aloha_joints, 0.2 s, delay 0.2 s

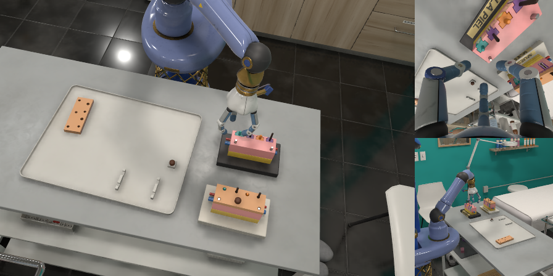R joints -10 43 44 77 -38 69 45, 531 306 953, 14 -4 -99, 97 23 13, 53, tips 0 -35 146, 29 17 147, -29 17 146. Torso joints 484. Base. Camera 1162 271 1805, -56 -3 -83, -20 98 9
[-0.168, 0.746, 0.763, 1.348, -0.660, 1.203, 0.778, 0.37, 0.000, -0.035, 0.146, 0.029, 0.017, 0.147, -0.029, 0.017, 0.146, 0.484, 0.000, 0.000, 0.000]

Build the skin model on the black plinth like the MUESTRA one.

[-0.190, 0.578, 0.592, 1.703, -1.106, 1.065, 0.839, 0.62, 0.000, -0.052, 0.146, 0.045, 0.026, 0.147, -0.045, 0.026, 0.146, 0.485, 0.000, 0.000, 0.000]
